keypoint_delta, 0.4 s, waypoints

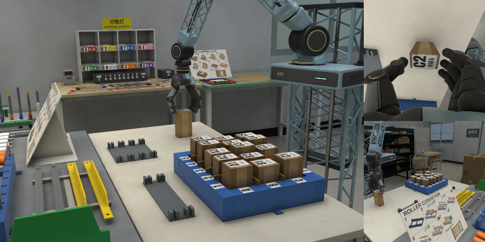R 2 404 1836, 0 100 0, 91 0 42, 82, tips 0 -54 176, 30 51 178, 0 51 178, -30 51 178. Camera 548, 0 25 97, 100 2 0

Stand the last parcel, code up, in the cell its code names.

R499514500514500506489499496t500507500i500493500m500493500r500493500
